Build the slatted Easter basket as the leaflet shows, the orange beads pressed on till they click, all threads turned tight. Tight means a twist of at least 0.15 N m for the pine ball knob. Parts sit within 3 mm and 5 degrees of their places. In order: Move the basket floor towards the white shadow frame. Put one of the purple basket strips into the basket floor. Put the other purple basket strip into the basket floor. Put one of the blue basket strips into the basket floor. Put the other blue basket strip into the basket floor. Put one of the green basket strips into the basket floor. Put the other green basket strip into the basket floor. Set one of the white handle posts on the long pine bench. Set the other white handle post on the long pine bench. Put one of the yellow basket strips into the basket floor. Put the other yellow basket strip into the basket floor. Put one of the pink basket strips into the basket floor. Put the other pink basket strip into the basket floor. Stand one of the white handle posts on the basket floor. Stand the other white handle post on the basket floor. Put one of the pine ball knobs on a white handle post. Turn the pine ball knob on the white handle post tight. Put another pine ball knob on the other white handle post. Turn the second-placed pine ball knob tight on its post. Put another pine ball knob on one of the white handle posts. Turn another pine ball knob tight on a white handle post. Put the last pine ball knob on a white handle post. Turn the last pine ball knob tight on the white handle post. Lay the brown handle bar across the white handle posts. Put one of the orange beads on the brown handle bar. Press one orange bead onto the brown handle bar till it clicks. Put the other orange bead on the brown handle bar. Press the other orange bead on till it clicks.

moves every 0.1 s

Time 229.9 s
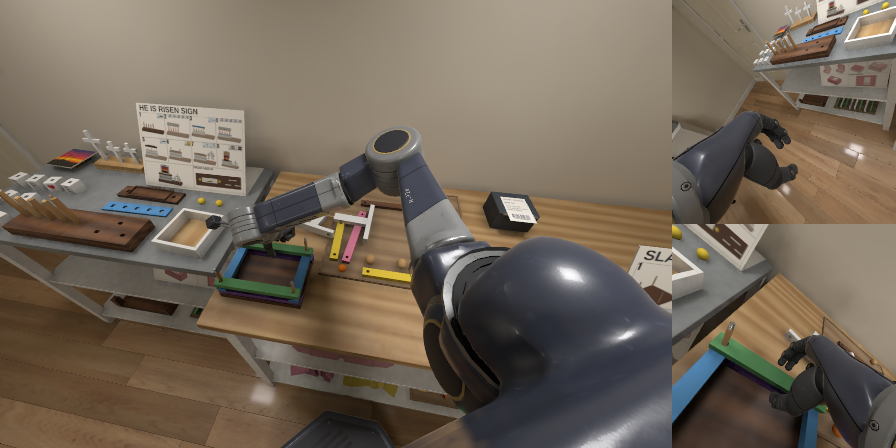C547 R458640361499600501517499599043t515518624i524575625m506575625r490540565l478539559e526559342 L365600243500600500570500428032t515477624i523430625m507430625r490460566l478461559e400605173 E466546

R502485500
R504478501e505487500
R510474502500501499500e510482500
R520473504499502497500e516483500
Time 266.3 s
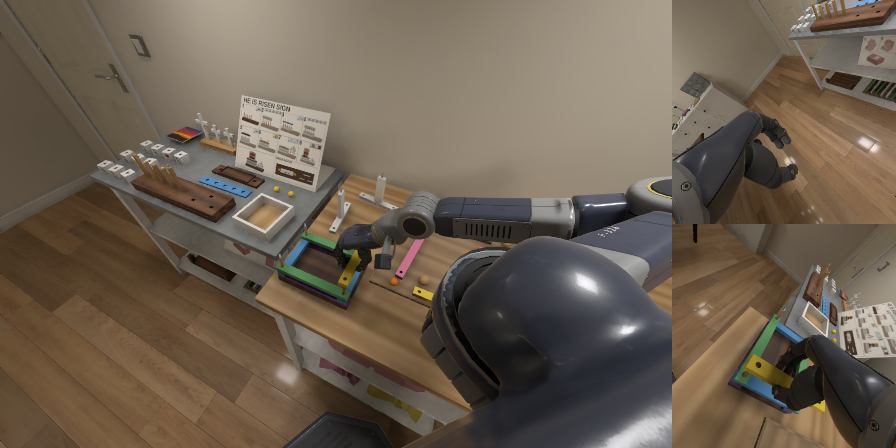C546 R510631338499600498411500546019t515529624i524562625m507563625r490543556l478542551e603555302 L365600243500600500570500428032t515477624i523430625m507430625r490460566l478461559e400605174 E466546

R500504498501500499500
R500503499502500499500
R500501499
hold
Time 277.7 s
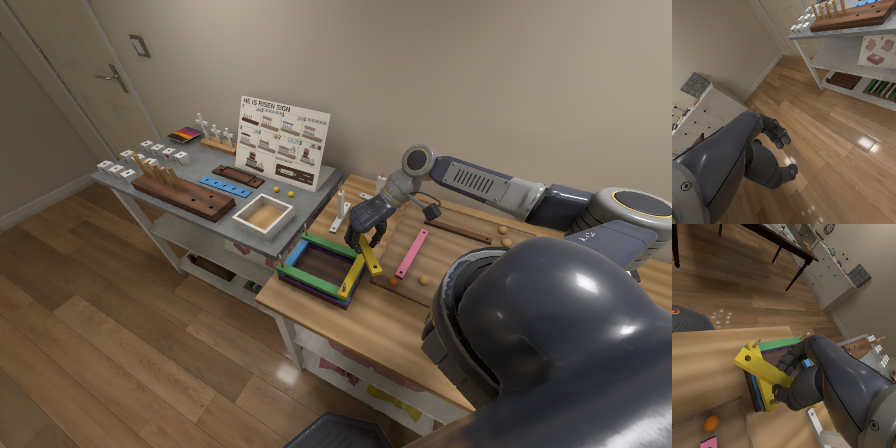C546 R515622348501600499403501477019t515530624i523563625m506564625r490543556l478542550e598564310 L365600243500600500570500428032t515477624i523430625m507430625r490460566l478461559e400605173 E466546

R441503519501526501500e474489533
R441503519501525500500e468484536
R442503519501525500500e461479537
R443503518501525501500e454474535
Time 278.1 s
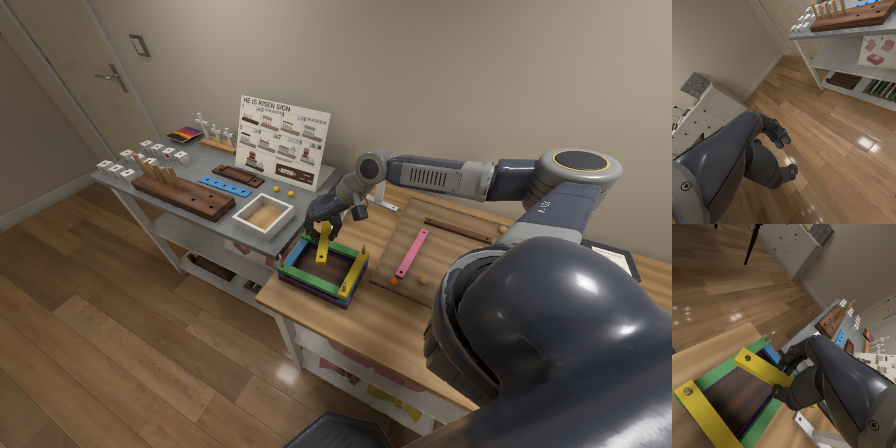C547 R492623355501600499401501510019t515530624i523563625m506564625r490543556l478542550e584557325 L365600243500600500570500428032t515477624i523430625m507430625r490460566l478461559e400604173 E466546

R447502517502524501500
R458504514502519501500
R472506510501513501500
R487508506501507500500
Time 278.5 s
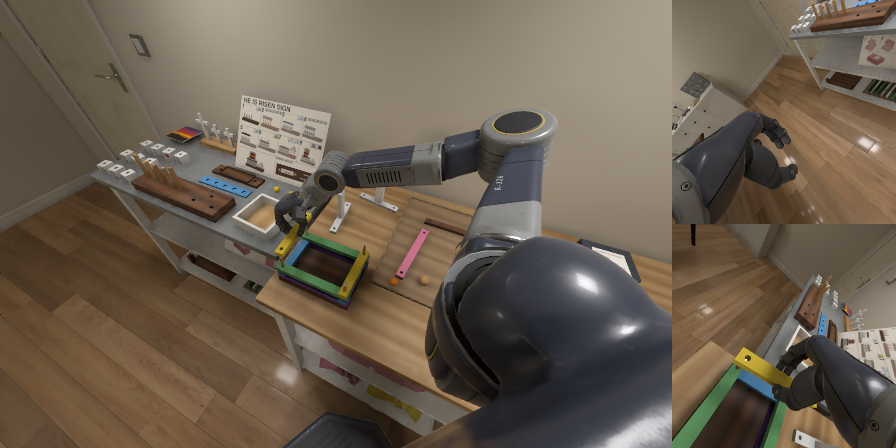C547 R470625362500600499409501542019t515530624i523563625m506564625r490543556l478542550e567549335 L365600243500600500570500428032t515477624i523430625m507430625r490460566l478461559e400605173 E466546

R497507502
R501504500
hold
hold
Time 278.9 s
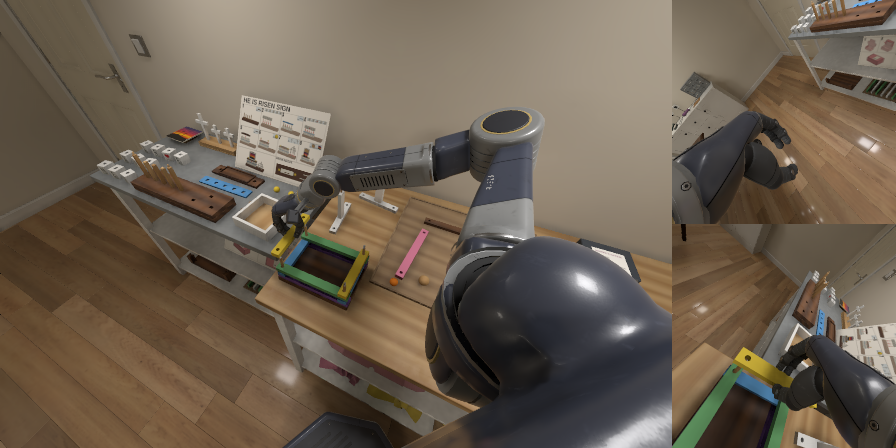C547 R469627363500600500410500544019t515530624i523563625m506564625r490543556l478542550e564549336 L365600243500600500570500428032t515477624i523430625m507430625r490460566l478461559e400605173 E466546

hold
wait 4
R502502499500500501500
R503505499500501502500e501503500
R503508499e501502500
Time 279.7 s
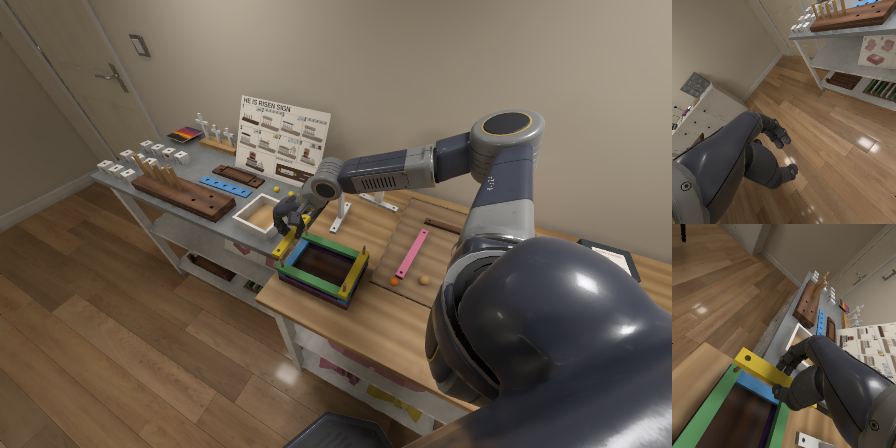C547 R469629363499600500410499544019t515530624i523563625m506564625r490543556l478542550e565550336 L365600243500600500570500428032t515477624i523430625m507430625r490460566l478461559e400605173 E466546

R502508500500500501500
R500506500
R501504500
R501502499
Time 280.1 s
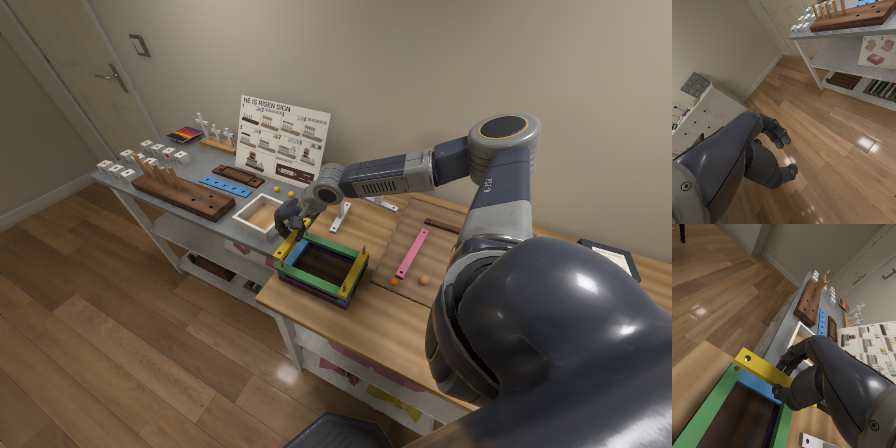C547 R469632363498600500410499544019t515530624i523563625m506564625r490543556l478542550e565551336 L365600243500600500570500428032t515477624i523430625m507430625r490460566l478461559e400605173 E466546

hold
hold
R501502499t502526490i499485495m500487494
R501506499t502528489i498484494m500486493
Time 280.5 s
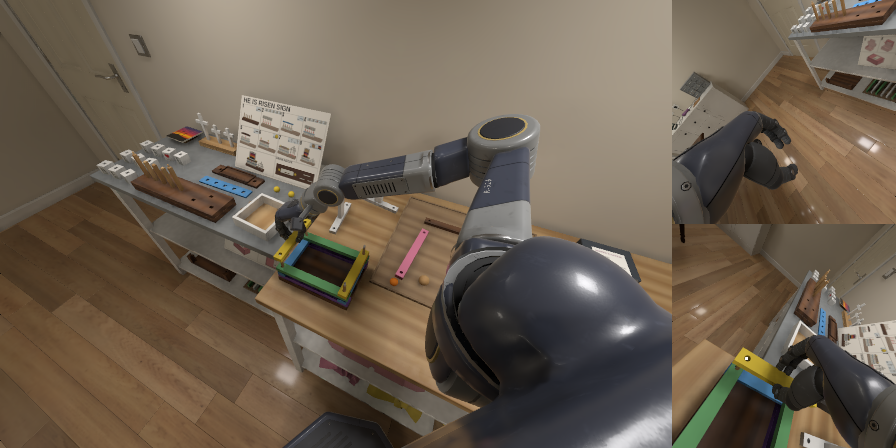C547 R470633363498600499410499544018t515530624i524563625m506564625r490543556l478542550e565552336 L365600243500600500570500428032t515477624i523430625m507430625r490460566l478461559e400605173 E466546

R501513499t502529489i498483494m499485493
R501519499
R501521499e495511503
R501518499e494509503
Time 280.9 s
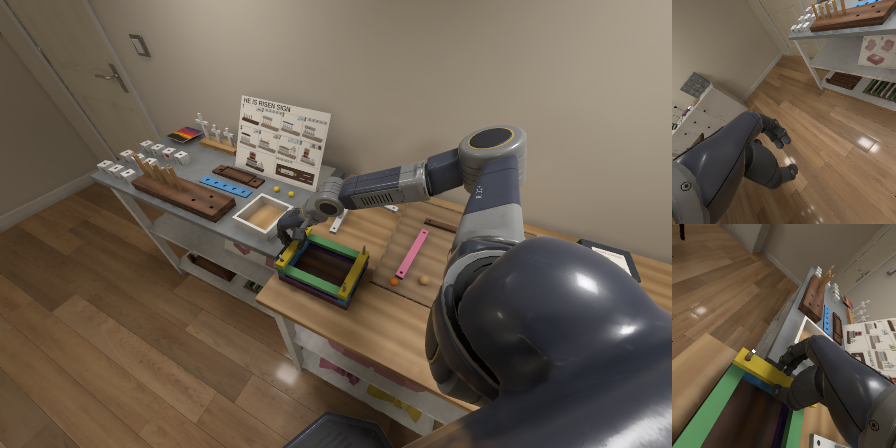C547 R470641363498600499410499544018t515530624i524563625m505563625r490543556l478542550e564557337 L365600243500600500570500428032t515477624i523430625m507430625r490460566l478461559e400605173 E466546

R501512499
R501506499
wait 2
Rt501516495i499492497m500492497
Rt500499500i500499500m500499500
